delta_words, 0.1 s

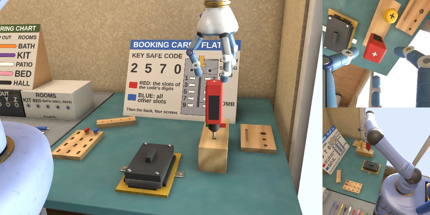R 127 184 705, 2 100 2, 95 -1 -32, 72, tips 0 -44 147, 38 22 147, -38 22 147. Base. Camera 1197, -1 36 93, 100 4 0

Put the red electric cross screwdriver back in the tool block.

R up 35 tipnear 1 tipleft 1 close 1t500500499i500500499m500500500
